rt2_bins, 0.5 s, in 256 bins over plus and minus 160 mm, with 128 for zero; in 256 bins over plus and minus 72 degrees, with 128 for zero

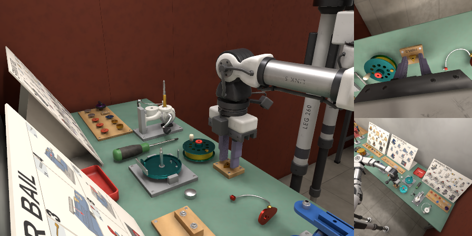R 560 -189 33, 1 0 -100, 27 96 0, 29. Base. Camera 1056 113 377, -67 -64 -38, -68 73 -2

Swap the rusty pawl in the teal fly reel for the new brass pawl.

0 128 128 124 128 128 128 233 128 128 128
